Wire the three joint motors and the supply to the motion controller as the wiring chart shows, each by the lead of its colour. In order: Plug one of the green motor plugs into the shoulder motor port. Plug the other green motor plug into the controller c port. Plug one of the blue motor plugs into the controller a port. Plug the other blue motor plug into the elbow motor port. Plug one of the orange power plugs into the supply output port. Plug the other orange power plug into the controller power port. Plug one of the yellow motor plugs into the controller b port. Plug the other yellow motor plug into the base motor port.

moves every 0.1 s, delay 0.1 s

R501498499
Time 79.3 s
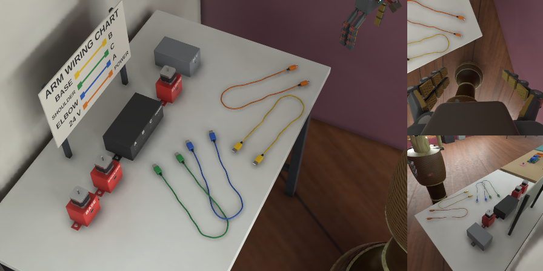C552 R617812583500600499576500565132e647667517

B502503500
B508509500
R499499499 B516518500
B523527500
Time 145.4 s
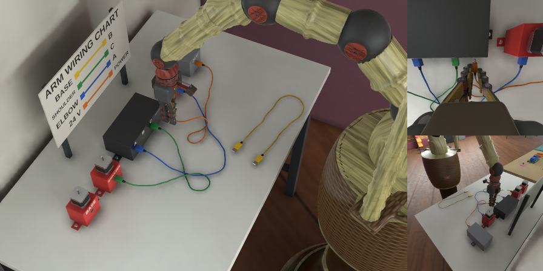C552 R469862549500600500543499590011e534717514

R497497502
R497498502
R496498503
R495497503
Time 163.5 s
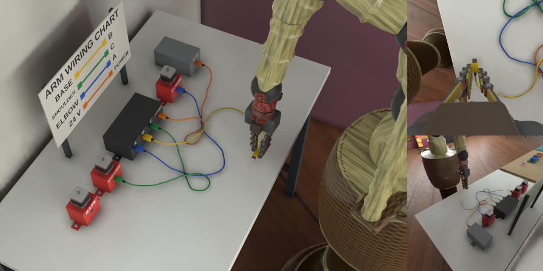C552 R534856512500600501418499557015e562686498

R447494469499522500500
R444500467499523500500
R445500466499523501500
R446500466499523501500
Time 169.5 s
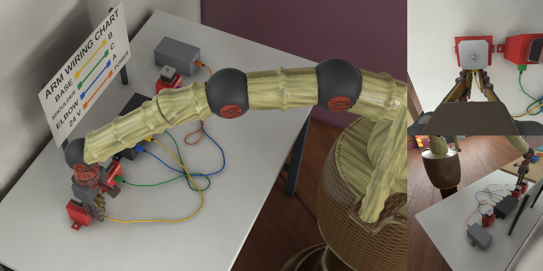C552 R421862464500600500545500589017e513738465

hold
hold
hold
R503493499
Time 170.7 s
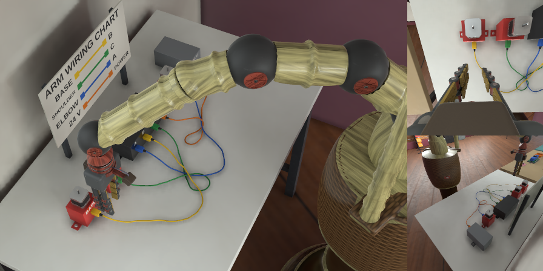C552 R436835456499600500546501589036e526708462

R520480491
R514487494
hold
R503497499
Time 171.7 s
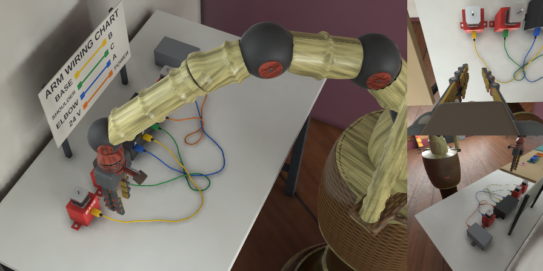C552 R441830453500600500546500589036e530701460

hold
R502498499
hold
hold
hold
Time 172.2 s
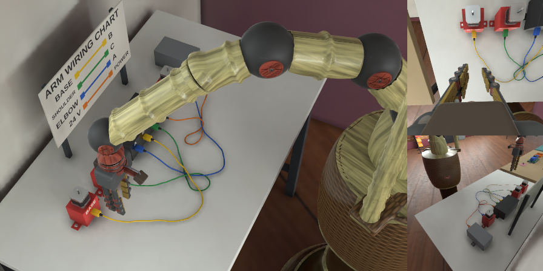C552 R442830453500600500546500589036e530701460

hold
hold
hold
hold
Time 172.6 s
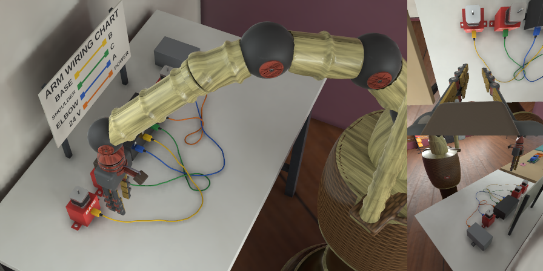C552 R442830453500600500546500589036e530701460

hold
hold
hold
hold
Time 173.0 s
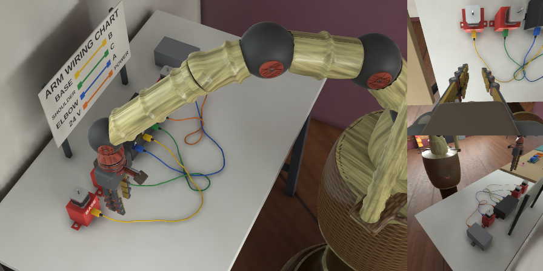C552 R442830453500600500546500589036e530701460

done
